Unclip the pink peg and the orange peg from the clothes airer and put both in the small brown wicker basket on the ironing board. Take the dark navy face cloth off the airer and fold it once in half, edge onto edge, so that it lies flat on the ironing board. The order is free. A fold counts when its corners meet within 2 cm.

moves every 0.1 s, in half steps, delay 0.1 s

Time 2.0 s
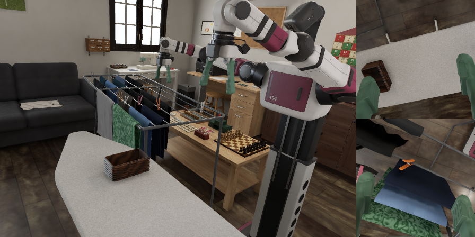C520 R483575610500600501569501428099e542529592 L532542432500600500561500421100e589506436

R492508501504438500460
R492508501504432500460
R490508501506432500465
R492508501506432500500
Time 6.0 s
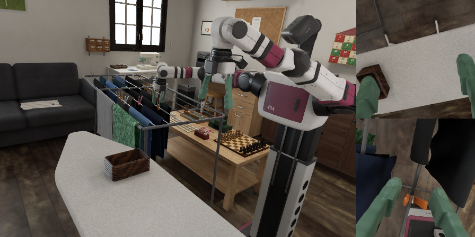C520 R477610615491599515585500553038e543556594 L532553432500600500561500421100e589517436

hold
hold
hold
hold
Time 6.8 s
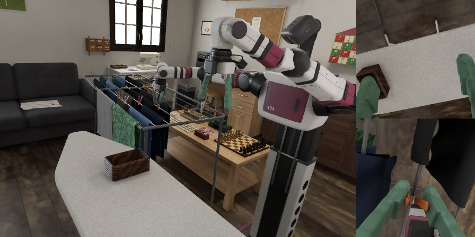C520 R477610615491599515585500553017e543556594 L532553432500600500561500421100e589517436

hold
hold
R502498500
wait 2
R500484506
R497468508
R491444509502498502500
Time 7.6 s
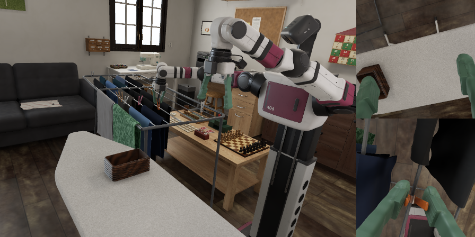C520 R476609616491599514585500553017e543556593 L531553432500600500561500421100e589517436

R488440499502494500500
R476432470506482500500
R465432435510470501500
R463450407510464499500
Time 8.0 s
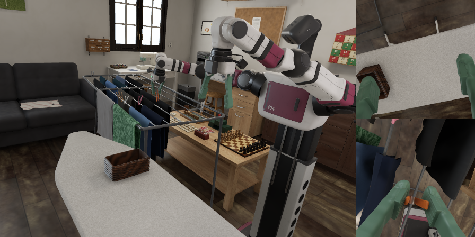C520 R473595612489598517579499561017e539552590 L532553432500600500561500421100e589517436

R464472391506462498500
R466490385504460500500
R467502383502462502500 Le502494504
R469508383500464504500
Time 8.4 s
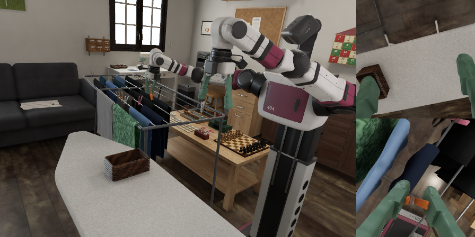C520 R465589588484597518558495581017e533557582 L532553431500600500561500421100e589518436

R473508384500466506500
R475506382499466510500
R479504380499468510500
R483504378499470510500
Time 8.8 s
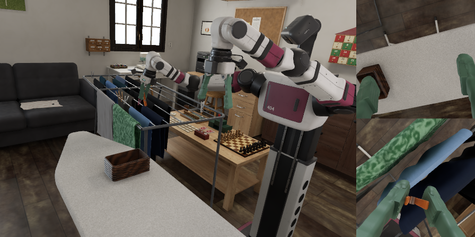C520 R458591561474596513535497594017e526566570 L532553432500600500561500421100e589517436

R487504379497472510500
R491504379497472510500
R495504379497474512500
R501506380497476510500
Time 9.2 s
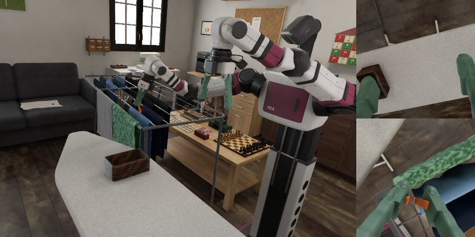C520 R456591534465593505514500599017e523574553 L532553432500600500561500421100e589517436

R507506380497476508500
R511510380497478508500
R515514381495478508500
R517516381497478508500
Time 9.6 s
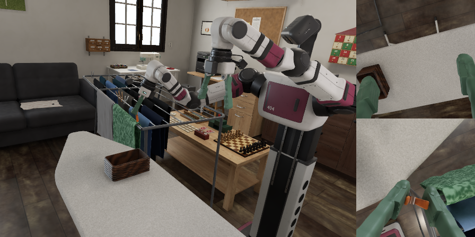C520 R457594507459591497496502600017e523580533 L532553432500600500561500421100e589517436

R519516381497478508500
R521518383497478508500
R523518385497478510500
R526514390499480512500
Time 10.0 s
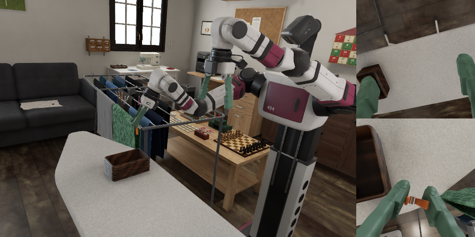C520 R462597481455588488479503598017e529583515 L532553432500600500561500421100e589517437

R528514398501480512500
R522510423499484508500
R514506453500490506500
R506502478
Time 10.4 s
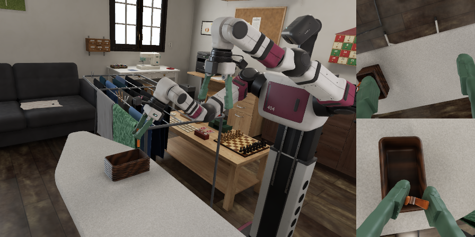C520 R467600461450585482466500594017e537584502 L532553431500600500561500421100e589517437

R502500496
hold
hold
hold
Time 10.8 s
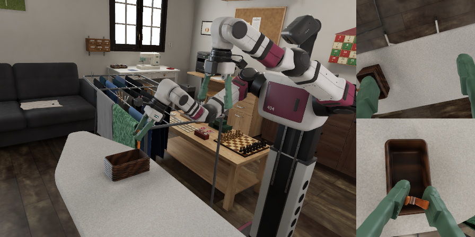C520 R467600459450584481465500594017e538584500 L532553432500600500561500421100e589517437

hold
R500500500
R498500500
hold
R500500500
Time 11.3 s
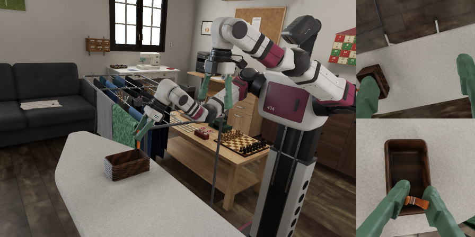C520 R467600459450584482465500594017e538584500 L532553432500600500561500421100e589517437

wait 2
R500516498
R496536498
R494552498
R492560495
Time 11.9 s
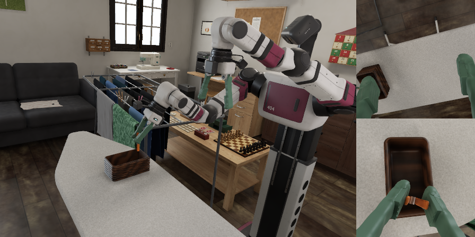C520 R467604459450584481465500594017e538585500 L532553432500600500561500421100e589517436

R492560497
R496552498500498500517
R498540498
R498528498
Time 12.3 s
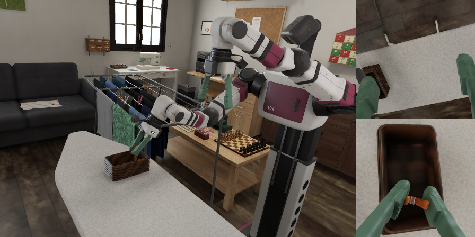C520 R465617458450585482465500594017e541589501 L532553432500600500561500421100e589517436

R498514500
hold
hold
hold
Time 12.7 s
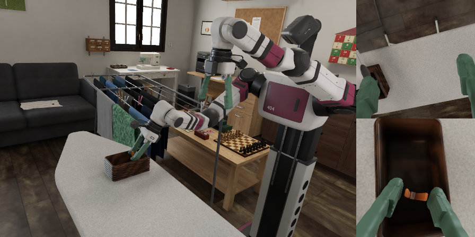C520 R465621458450585481465500594034e541589501 L532553432500600500561500421100e589517437

hold
hold
hold
hold
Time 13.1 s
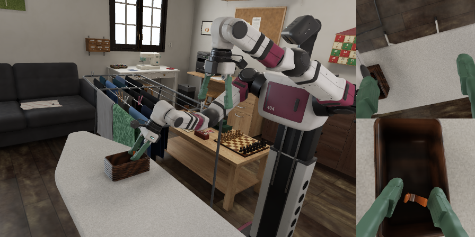C520 R465621458450585481465500594034e541590501 L532553432500600500561500421100e589517437

R502496500
R504478502
R508456505500502500500
R505432518500506502500
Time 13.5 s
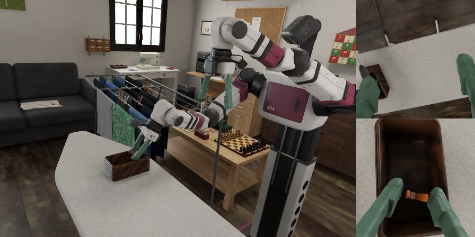C520 R465619458450585481465500594034e541589501 L532553432500600500561500421100e589517437

R499418538500512502500
R487434571502524502500
R475458598504534502509
R472472612506538502500
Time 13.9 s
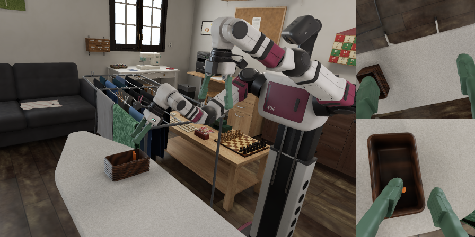C520 R464604467447584487475499597034e537588504 L532553431500600500561500421100e589517436

R473474614506540504512
R478474613506540506500
R482472613505540508500
R486472613505540508500
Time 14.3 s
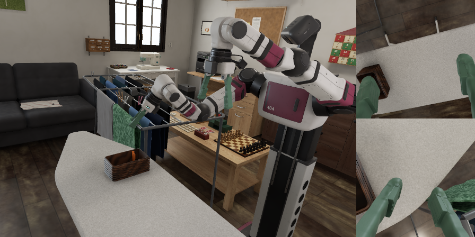C520 R458598492443582506504496600039e532588515 L532553432500600500561500421100e589517437

R490474614505540508500
R491480616505538508500
R493484618507536509500
R497490618508536507500
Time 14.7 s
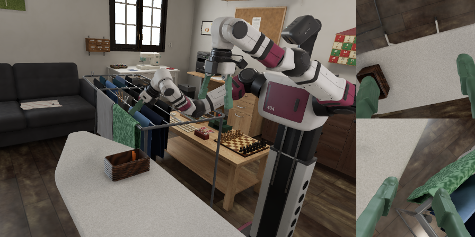C520 R456592518442577526534494594046e528588527 L532553432500600500561500421100e589517436

R499496616508536505500
R499500614510534505500
R499504614510530505500
R499504616510528505500
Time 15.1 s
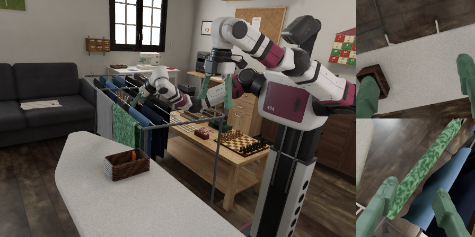C520 R455591544449573545558491581046e527587542 L532553432500600500561500421100e589517437

R497504616510526507500
R495504614510522507500
R495504614508520507500
R494506614505518508500
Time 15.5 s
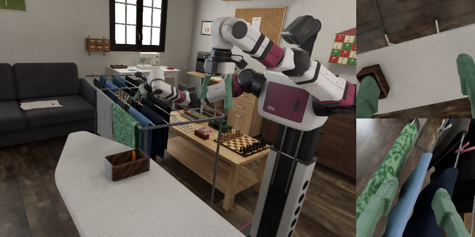C520 R454592570456567560573488567046e528584557 L532553432500600500561500421100e589517437

R494506614505516510500
R494510612503512510500
R492512610501508510500
R492510606499506512500
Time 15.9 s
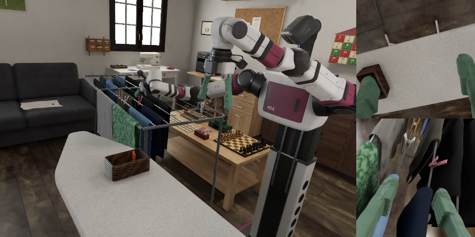C520 R453594596460562567582491557046e532580571 L532553432500600500561500421100e589517437

R495508596499506512500
R499504570499504510500
R499502544499502508500
R499500520
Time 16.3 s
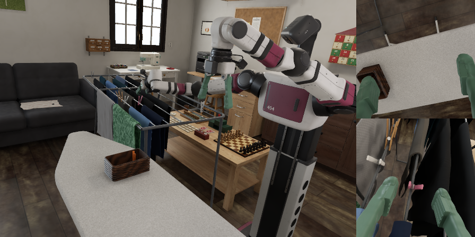C520 R452596617458560569585499553046e535575579 L532553432500600500561500421100e589517437

R500500504500500502500
hold
hold
R496514506500500500496
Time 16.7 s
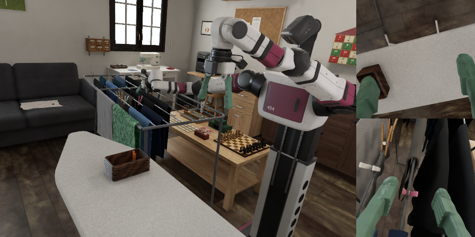C520 R452596619457559569585501552046e536575580 L532553432500600500561500421100e589517437

R489530511500500500493
R485538515
R485540517500498500493
R489534515
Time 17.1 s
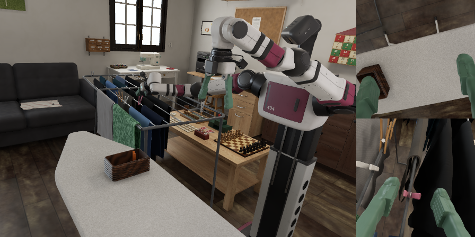C520 R450601622457559569585501552040e533577576 L532553432500600500561500421100e589517437

R493526512
R495516508
R496512504
R498506502
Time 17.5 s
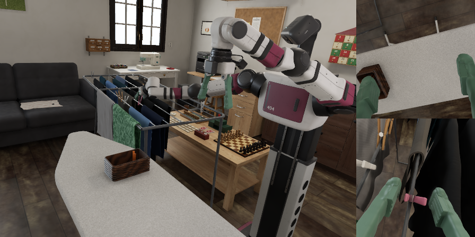C520 R448607625457559568585501553039e530577570 L532553432500600500561500421100e589517437

hold
hold
R502498500500500498461
hold
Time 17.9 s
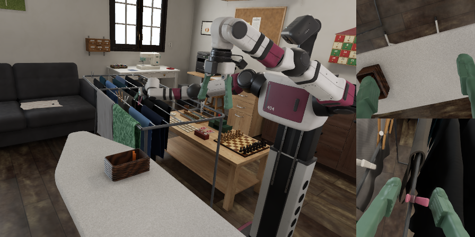C520 R447608625457559568585501553039e529577569 L532553432500600500561500421100e589517437

hold
R500500500
hold
hold
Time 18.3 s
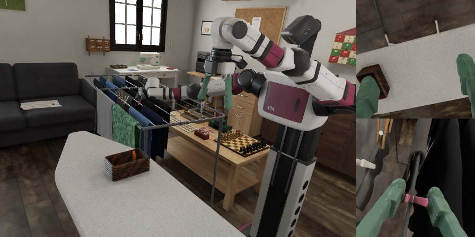C520 R447608625457559568585500553024e529577568 L532553432500600500561500421100e589517437

hold
hold
hold
hold
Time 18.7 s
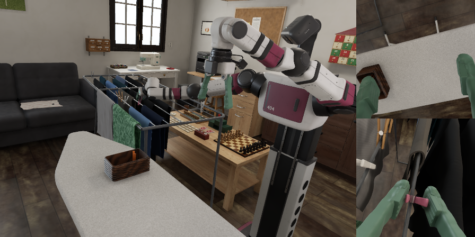C520 R447608625457559568585500553018e529577568 L532553432500600500561500421100e589517437

hold
hold
R502494498
R502488496
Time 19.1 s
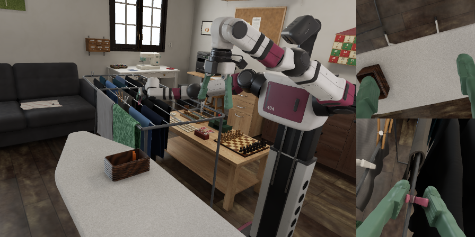C520 R447608625457559568585500553018e529577568 L532553432500600500561500421100e589517437

R504480494
R507472492
R509458487
R511450481500500504500
